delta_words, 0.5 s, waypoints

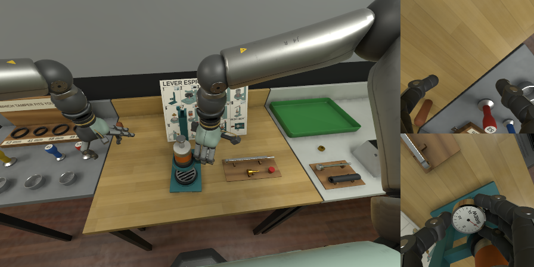R 29 468 326, 0 100 -2, -37 -1 -93, 39, tips 0 -28 144, 23 17 145, 0 29 147, -23 20 145. L -362 495 370, -1 100 3, -69 1 -73, 74, tips 0 47 145, 23 -102 129, 0 -45 146, -23 -101 131. Base. Camera 642, 0 74 67, 100 0 0

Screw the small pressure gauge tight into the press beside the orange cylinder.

R up 1 near 1 ccw 6 open 2t500499500i500502500m500502500r500501500 L right 0 open 1t500500500i500500499m500499500r500498498 B500500500
